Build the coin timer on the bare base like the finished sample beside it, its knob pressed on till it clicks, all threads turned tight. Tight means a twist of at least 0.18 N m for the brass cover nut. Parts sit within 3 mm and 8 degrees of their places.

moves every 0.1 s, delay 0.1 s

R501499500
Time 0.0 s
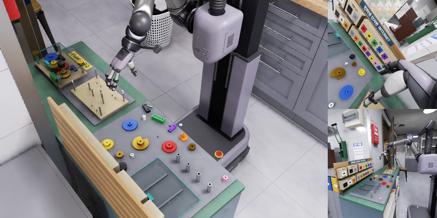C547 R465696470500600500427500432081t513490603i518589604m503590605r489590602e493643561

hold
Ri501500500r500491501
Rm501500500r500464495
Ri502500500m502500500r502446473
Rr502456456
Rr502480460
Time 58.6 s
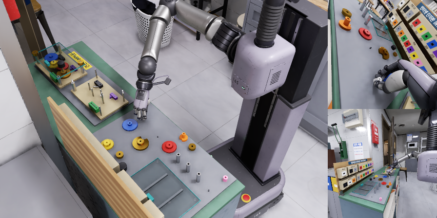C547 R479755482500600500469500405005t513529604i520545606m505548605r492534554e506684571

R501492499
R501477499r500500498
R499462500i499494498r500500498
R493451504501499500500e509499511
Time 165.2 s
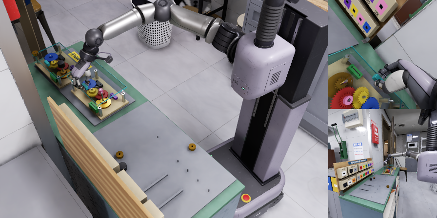C547 R419734504503600502426504433006t513529604i520547605m505548604r491537546e498682557

R502498499
R502498498
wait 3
R501499500498500501500
R501500500496501501500
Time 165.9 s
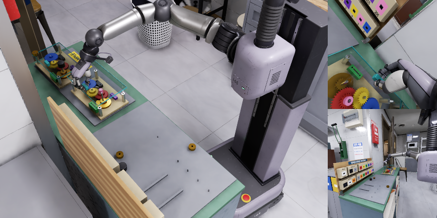C547 R420734503503600502426504433006t513529604i520547605m505548604r491537546e498682557

R501503500
R501505500
R501505500
R501505500
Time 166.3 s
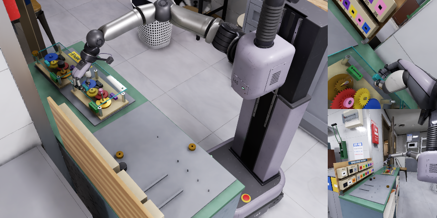C547 R419735503502600499425501434006t513529604i520547605m505548604r491537546e498683558

R502504500
R502504500
R501505499
R501505499
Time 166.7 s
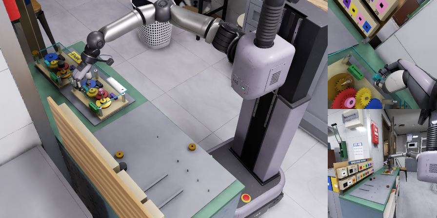C547 R420737504502600499425501434006t513529604i520547605m505548604r491537546e498684559

R501506499
R501506500
R501506500
R501505500
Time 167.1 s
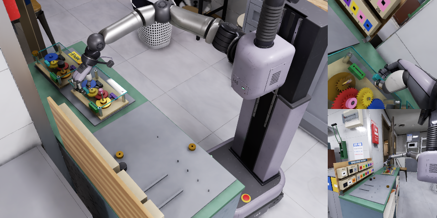C547 R419740503502600499425501434006t513529604i520547605m505548604r491537546e498685558

R501504500
R502503499i493470481m498478486
R502502499
hold
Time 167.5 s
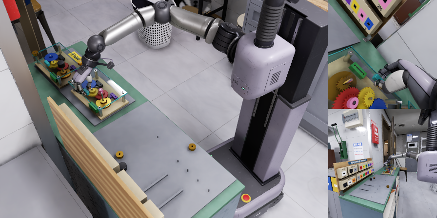C547 R419741503502600499425501434006t513529604i520547605m505548604r491537546e498685558

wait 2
Rt506538477i494477488m499483491
R501498500t501515495i498492497m500494497
Rt500499500i500501500m500501500
Rt500498500i500502500m500502500
R501498500t500498500i500503500m500503500
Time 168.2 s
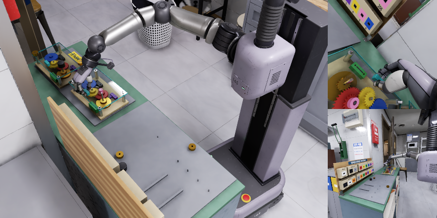C547 R420741503502600499425501434009t513527604i520548606m505549605r491537546e498685558

R502495498t500497499i500504499m500504499
R505483492t500494500i499508500m500508500r500499504
R511472483500501501500t500496500i500505500m500505501e502492502
R520474468t500491500i500510500m500510501r500499504
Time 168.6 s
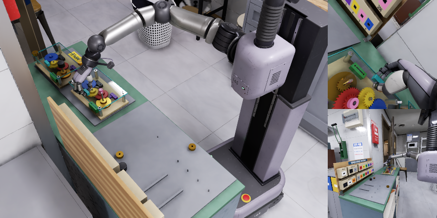C547 R420740503502600499425501434017t513524604i520553605m505554604r491536547e498685558

R528483455500502501500i500507500r500499504
R533492445500503501500t500495500m500505500r500499504
R536497440501503501500r500499504
R537498439501503501500e494485475
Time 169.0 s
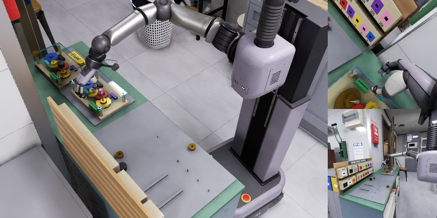C547 R427734491501600499424500435034t513516604i520562605m505563605r491535553e498681557

R538499439501503501500
R538499439500503500500
R537499438500503500500
R537499438500503500500e495487459
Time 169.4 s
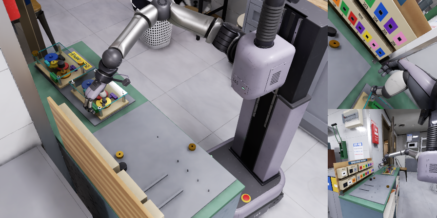C547 R438733472500600500422500438035t513515604i520563605m505563605r491534555e496675548

R537500439500503500500e496489456
R537505441500503500500e497493454
R535511444e499496453
R530521452499502500500e499502456
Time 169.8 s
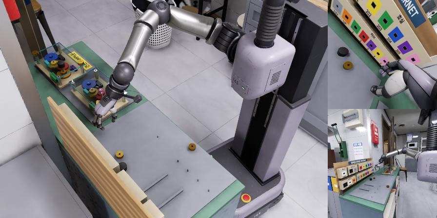C547 R449734452500600500420500440035t513515604i520563605m505563605r491534555e495671534

R524531461499502500500e499509462
R516539473e498514470
R510542484e496520477
R506533492
